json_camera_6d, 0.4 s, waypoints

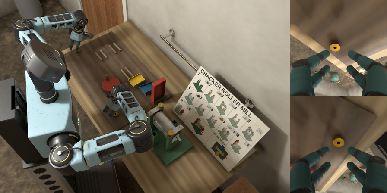R -169 63 1466, -28 39 88, -53 70 -48, 36, tips 19 -26 131, 19 26 131, -19 26 131, -19 -26 131. L -422 -306 1713, -33 53 78, -6 81 -58, 36, tips 18 26 131, 19 -26 131, -19 -26 131, -19 26 131. Base. Camera 2119, -1 -57 -82
{"right": {"position": [-0.169, 0.063, 1.466], "rotation": [0.801, 0.599, -0.009, -0.529, 0.699, -0.481], "gripper": 0.036, "thumb": [0.019, -0.026, 0.131], "index": [0.019, 0.026, 0.131], "middle": [-0.019, 0.026, 0.131], "ring": [-0.019, -0.026, 0.131]}, "left": {"position": [-0.422, -0.306, 1.713], "rotation": [0.943, 0.240, 0.230, -0.064, 0.811, -0.582], "gripper": 0.036, "thumb": [0.018, 0.026, 0.131], "index": [0.019, -0.026, 0.131], "middle": [-0.019, -0.026, 0.131], "ring": [-0.019, 0.026, 0.131]}, "base": [0.000, 0.000, 0.000]}

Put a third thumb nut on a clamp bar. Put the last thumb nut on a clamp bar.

{"right": {"position": [-0.169, 0.064, 1.466], "rotation": [0.801, 0.599, -0.009, -0.529, 0.699, -0.481], "gripper": 0.036, "thumb": [0.019, -0.026, 0.131], "index": [0.019, 0.026, 0.131], "middle": [-0.019, 0.025, 0.131], "ring": [-0.019, -0.025, 0.131]}, "left": {"position": [-0.433, -0.308, 1.726], "rotation": [0.940, 0.216, 0.262, -0.030, 0.822, -0.569], "gripper": 0.036, "thumb": [0.019, 0.025, 0.131], "index": [0.019, -0.026, 0.131], "middle": [-0.019, -0.026, 0.131], "ring": [-0.019, 0.026, 0.131]}, "base": [0.000, 0.000, 0.000]}
